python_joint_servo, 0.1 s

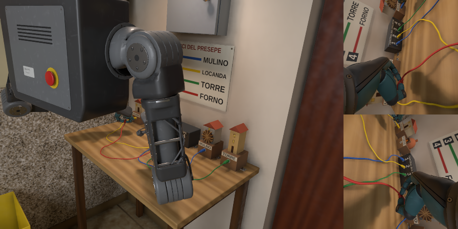R joints 2 12 -46 112 -26 -71 5, 451 -50 821, 32 -43 -84, 82 57 2, 2, tips 17 34 106, 20 57 108, 7 45 63, -10 43 55. L joints -6 41 -12 111 31 -46 -40, 513 314 821, 43 35 -83, -60 80 2, 2, tips 18 -34 107, 19 -57 108, 7 -45 62, -10 -43 55. Torso joints 381. Base. Camera -394 -597 1308, 79 53 -32, 57 -82 6
right.servo_j([0.043, 0.211, -0.797, 1.948, -0.453, -1.247, 0.079])
right.gripper.move(0.002)
right.move_thumb(0.017, 0.034, 0.106)
right.move_index(0.020, 0.057, 0.108)
right.move_middle(0.007, 0.045, 0.063)
right.move_ring(-0.010, 0.043, 0.055)
left.servo_j([-0.102, 0.707, -0.214, 1.934, 0.541, -0.799, -0.692])
left.gripper.move(0.002)
left.move_thumb(0.018, -0.034, 0.107)
left.move_index(0.019, -0.057, 0.108)
left.move_middle(0.007, -0.045, 0.062)
left.move_ring(-0.010, -0.043, 0.055)
torso.move(0.381)
base.move(0.000, 0.000, 0.000)

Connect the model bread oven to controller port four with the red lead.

right.servo_j([0.164, 0.243, -0.797, 1.868, -0.231, -1.111, -0.055])
right.gripper.move(0.000)
right.move_thumb(0.019, 0.049, 0.098)
right.move_index(0.022, 0.041, 0.098)
right.move_ring(-0.010, 0.043, 0.056)
left.servo_j([0.096, 0.742, -0.362, 1.802, 0.814, -0.776, -0.946])
left.gripper.move(0.000)
left.move_thumb(0.020, -0.050, 0.097)
left.move_index(0.022, -0.041, 0.097)
left.move_middle(0.007, -0.045, 0.063)
left.move_ring(-0.010, -0.043, 0.056)
